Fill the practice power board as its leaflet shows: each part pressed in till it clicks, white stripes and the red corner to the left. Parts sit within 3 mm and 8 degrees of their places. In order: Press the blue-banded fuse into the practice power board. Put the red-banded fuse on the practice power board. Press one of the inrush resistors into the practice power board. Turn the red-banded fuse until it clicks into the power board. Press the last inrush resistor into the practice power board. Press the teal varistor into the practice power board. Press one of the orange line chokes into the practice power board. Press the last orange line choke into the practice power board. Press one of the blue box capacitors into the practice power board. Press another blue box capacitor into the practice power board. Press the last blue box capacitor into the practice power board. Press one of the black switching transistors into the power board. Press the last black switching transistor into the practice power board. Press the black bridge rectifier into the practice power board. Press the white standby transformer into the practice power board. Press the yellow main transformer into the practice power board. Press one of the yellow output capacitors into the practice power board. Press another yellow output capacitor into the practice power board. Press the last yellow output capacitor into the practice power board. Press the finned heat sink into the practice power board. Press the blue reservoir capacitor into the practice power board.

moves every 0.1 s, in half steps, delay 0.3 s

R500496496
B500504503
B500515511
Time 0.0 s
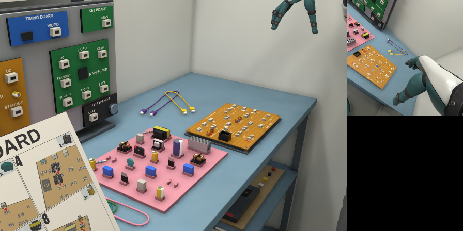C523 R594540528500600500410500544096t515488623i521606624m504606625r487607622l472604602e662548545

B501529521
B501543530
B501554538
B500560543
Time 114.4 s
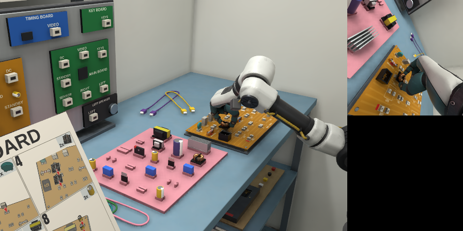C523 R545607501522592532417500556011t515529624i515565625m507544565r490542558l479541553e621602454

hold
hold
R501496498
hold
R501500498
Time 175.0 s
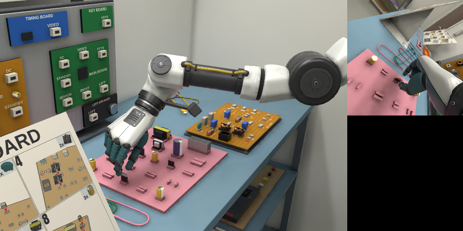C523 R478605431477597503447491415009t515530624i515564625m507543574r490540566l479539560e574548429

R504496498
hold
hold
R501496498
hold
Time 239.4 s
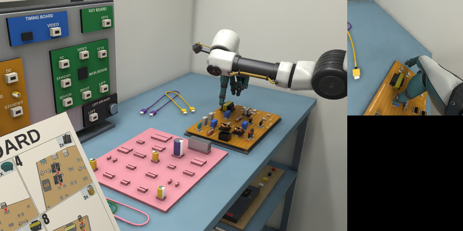C523 R551599535499600500546500589089t515496625i524599627m506601626r490541566l479539560e606560466

R473494433500460503500t500510499i500491499m500488499
R475496434500462503500t500512500i500491500m500488500
R475496434500462503500t500511500i500489500m500488500
R473496433500460503500t500510500i500488500m500488500
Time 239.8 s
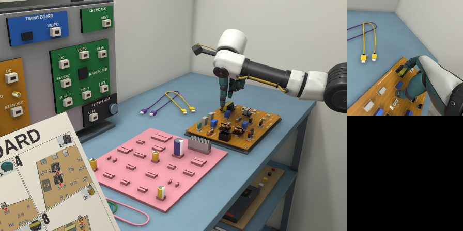C523 R546598524497600501523500597065t515508625i524589626m506588626r490541566l479539560e612567460

R472496434499460504500t500509500i500488500m500488500
R473498433499460504500t500503500i500494500m500495500
R473496433499460504500t500502500i500494500m500496500
R473496433500460503500t500499500i500498500m500499500
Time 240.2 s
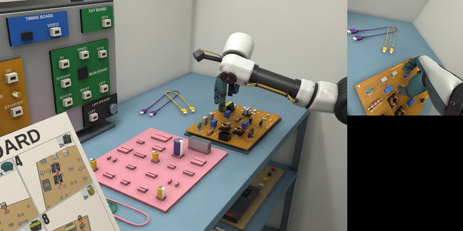C523 R539597509495600500493500600035t515522624i524573626m506571625r490541566l479539560e615571453

R472496434499460504500t500505499i500497499m500497499r500500499l500501499
R473498435497460503500t500503500i500498500m500499500r500499500l500501500
R472498434497460503500t500504499i500497499m500498499r500500499
R473496433497460503500t500499500i500501500m500501500r500500501l500500501
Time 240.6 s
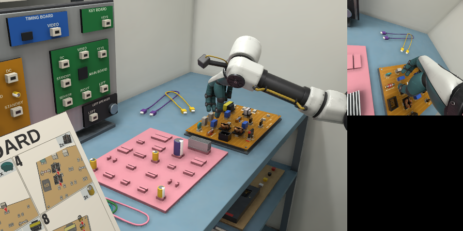C523 R534597496493600498465500594029t515524624i523568625m506568625r490541566l479539559e617575445

R473496433497460503500t500499500i501500500m500500501
R472496434497460503500i500501501m500501501
R473498435497460503500
R473498435497460503500r500500499
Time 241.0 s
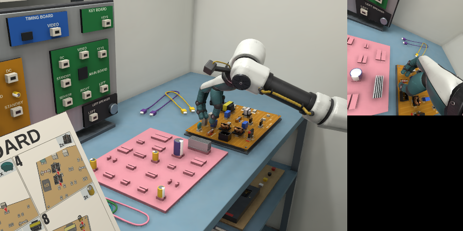C523 R529597484493600495443500582025t515527624i524567625m506567625r490540566l478539560e617577438

R473498435497462503500
R472496434497462503500
R472496431497460503500
R472496434496460502500
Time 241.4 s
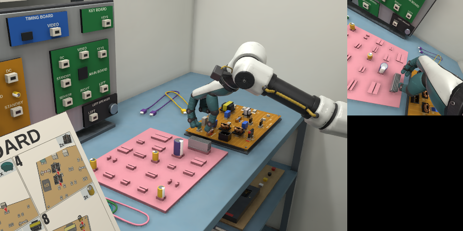C523 R523598471493599491422500563026t515526624i524567626m506567626r490540566l478539560e615577432

R472496434496460502500
R472496434496460502500
R472498434496460502500
R472496434497460500500
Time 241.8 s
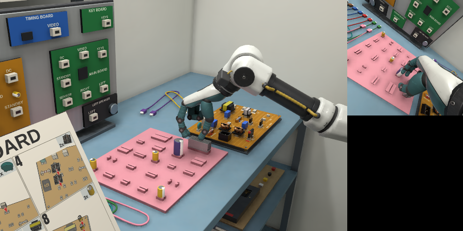C523 R517597458495599487408500539026t515526624i524567626m506567626r490540566l478539560e611576426

R472496434497460500500
R472498434496462502500
R472500434496460502500
R472500434497460500500
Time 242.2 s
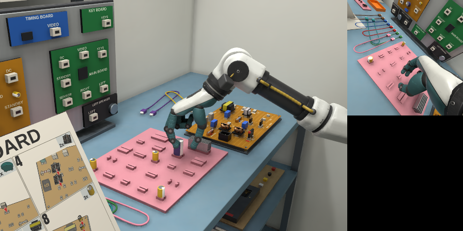C523 R511597445498599485401500512026t515526624i524567626m506567626r490540566l478539560e605574422

R472500434497460500500
R473506433496460499500
R473510435496462499500
R477520444497466500500
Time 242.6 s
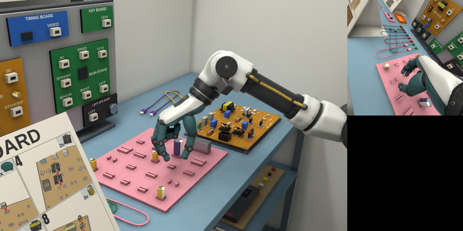C523 R505598432503598483401500483026t515526624i524567626m506567626r490540566l478539560e598570419

R482526456497474500500
R491520474500484500500
R496506489500494500500
hold
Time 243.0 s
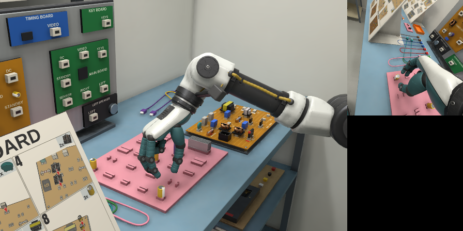C523 R500602419508598482409500459026t515526624i524567626m506567626r490540566l478539560e591565417

hold
R503500500
R504506501499502502500
R504512501
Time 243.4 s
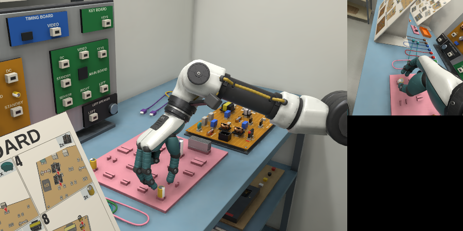C523 R499604417509598482411500455026t515526624i524567626m506567626r490540566l478539560e590565417

R503516500
R501518498
R503516497
R503512497
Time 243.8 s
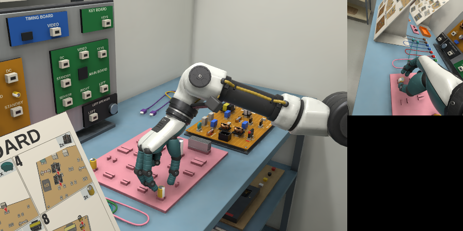C523 R499606418509598481411499455026t515526624i524567626m506567626r490540566l478539560e591565417

hold
R501500498
hold
hold
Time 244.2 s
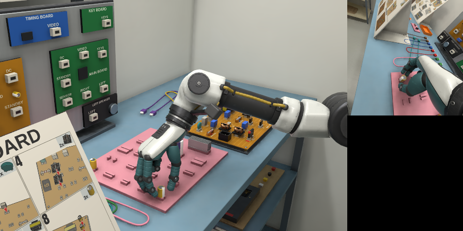C523 R499609418509598481411499455026t515526624i524567626m506567626r490540566l478539560e591566417

hold
Rt500504501i500493500m500494500
hold
Rt500505500i500493499
Rt500506499i500493499m500494499
Rt500506500i500494500m500494500
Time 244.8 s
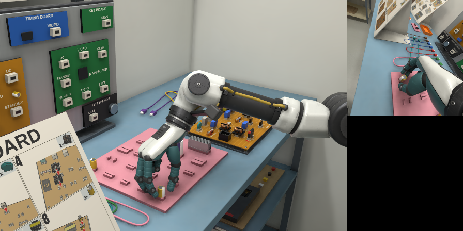C523 R499609418509598481411499455019t515528625i524563626m506563626r490540566l478539560e591566418

Rt500505500
Rt500501500i500499500m500499500
Rt500507497i499497498m500497498r500500499l501500499
Rt501513495i498494497m499494496r500500497l501500497
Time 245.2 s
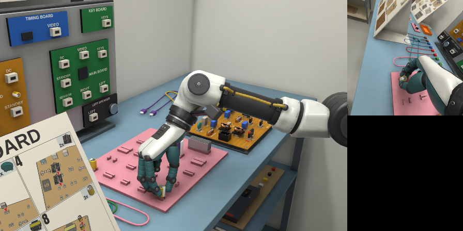C523 R499609418509598481411499455010t515533625i524557626m506558626r490540566l478539560e591566418

Rt502517494i498492497m499492496
Rr500500497
Rt501513496m500493497r500500497l501500497
R501494498t501510497i499494498m500494498
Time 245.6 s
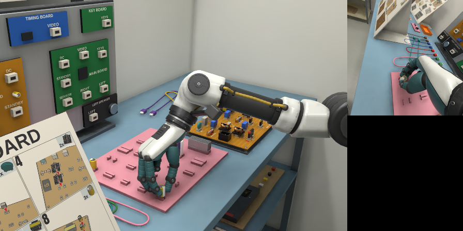C523 R499610418509598481411499455008t515535624i523556625m506558625r490540563l479539558e591566417

R501490498r500500497
R501478498r500500497l500500498
R501460498m500494497l500500498
R507446511500504500500
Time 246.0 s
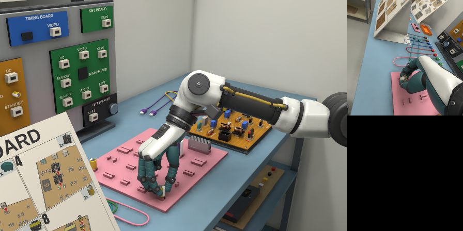C523 R499609418509598481411499455007t515535624i523556625m506558625r491540560l479539555e591566417

R518440534501512498500r499501498l500501498
R532450564501522498500
R544468587500530500500t500511497
R549484600500534500500t501513496i499493497m500493497r500501499l500501499
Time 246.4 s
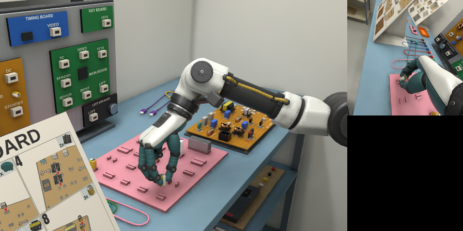C523 R501600421508598481409499459007t515534624i524556625m506558625r491540558l479540553e592566418

R551492604500536500500t501515495i499492497m500492496r500502499
R550494602500536500500
R550496602500536500500
R548496601500536500500
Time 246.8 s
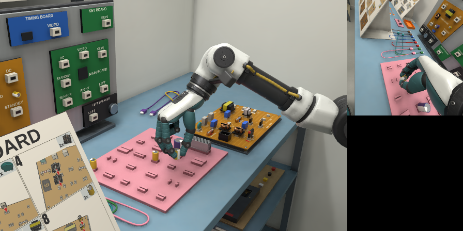C523 R510596440503598480402499480007t515534624i524555625m506558625r490541556l478541551e602572430

R550498602501536498500
R551498604501534498500
R550496602500534500500
R550496602500536500500
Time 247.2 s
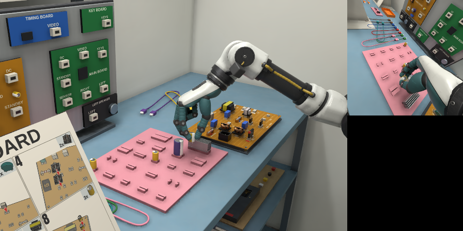C523 R521596464498598480400500509007t515535624i524555625m507558625r490542556l478541551e615574446

R550496602500536500500
R550498602500536500500
R551496604500536500500
R550498602501536498500
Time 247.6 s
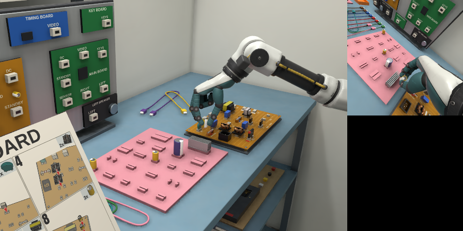C523 R529596483493598480405500530007t515535624i524555625m507558625r490542556l478541551e630570463

R550496602503536500500
R550498602502536501500
R550496602500534500500
R551498604500536500500
